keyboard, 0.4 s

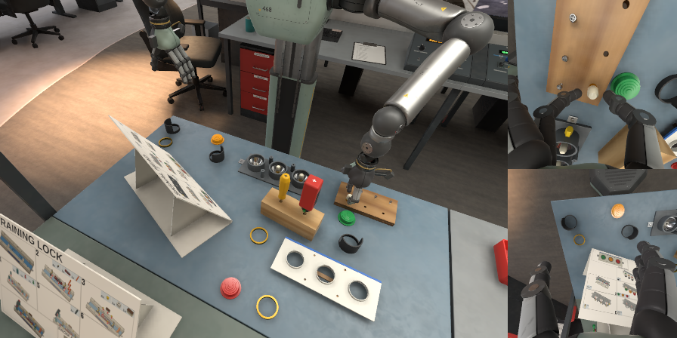R -278 441 871, 0 100 0, 90 0 -44, 126, tips 0 -75 145, 23 74 147, 0 74 147, -23 74 147. L 345 708 549, -1 100 1, -19 1 -98, 32, tips 0 26 145, 23 -102 129, 0 -24 146, -23 -102 129. Base. Camera 759, 2 73 68, 100 -2 0

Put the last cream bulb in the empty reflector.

L> a1 f1 x11 thumb 0 -7 -1 middle 0 6 0
